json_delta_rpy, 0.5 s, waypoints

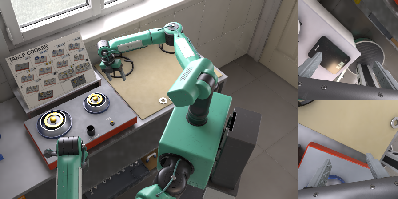R 572 -376 155, -30 -3 -95, -95 -12 30, 75. L 406 310 322, 0 0 -100, 0 -100 0, 110. Base. Camera -18 764 1428, 22 -63 -75, -93 -36 3

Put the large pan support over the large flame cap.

{"right": {"position": {"x": 27.7, "y": -202.3, "z": -23.3}, "rotation": {"roll": 1.7, "pitch": -13.2, "yaw": 2.9}}, "left": {"position": {"x": -0.1, "y": -0.1, "z": -0.2}}}
